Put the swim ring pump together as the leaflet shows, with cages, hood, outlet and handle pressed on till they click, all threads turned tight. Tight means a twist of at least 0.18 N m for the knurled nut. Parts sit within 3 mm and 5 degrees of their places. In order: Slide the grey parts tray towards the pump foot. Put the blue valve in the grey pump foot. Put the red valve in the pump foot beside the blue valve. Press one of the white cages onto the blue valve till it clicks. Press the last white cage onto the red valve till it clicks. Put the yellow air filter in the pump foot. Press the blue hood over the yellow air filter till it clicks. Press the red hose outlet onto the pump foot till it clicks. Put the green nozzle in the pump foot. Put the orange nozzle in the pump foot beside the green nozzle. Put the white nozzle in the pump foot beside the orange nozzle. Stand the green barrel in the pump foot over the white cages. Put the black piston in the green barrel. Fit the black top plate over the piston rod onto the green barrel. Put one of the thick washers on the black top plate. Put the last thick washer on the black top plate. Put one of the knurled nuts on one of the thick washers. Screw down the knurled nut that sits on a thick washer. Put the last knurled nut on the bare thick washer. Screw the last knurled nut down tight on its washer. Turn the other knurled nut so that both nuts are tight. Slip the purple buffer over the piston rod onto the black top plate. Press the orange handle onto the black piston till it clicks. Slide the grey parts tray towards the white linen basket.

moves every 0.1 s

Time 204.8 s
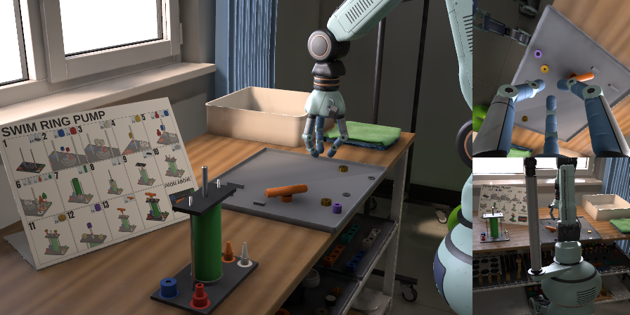C519 R554604571498600499411499546024t500480646i517510646m482510646e605488523

R536525535
R535530531
R529533525501500498500
R523535520
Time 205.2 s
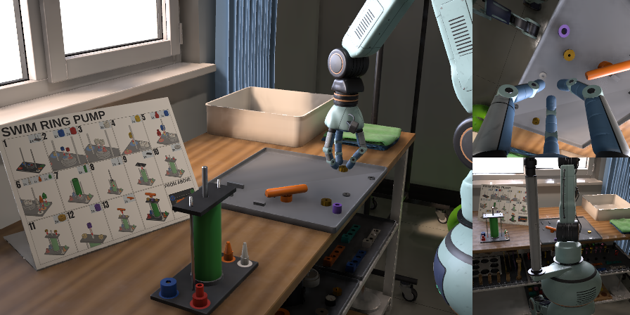C519 R568618583500600499411500546024t500480646i517510646m482510646e600491531

R515534512
R508530506
R503523503
R501515501501500500500
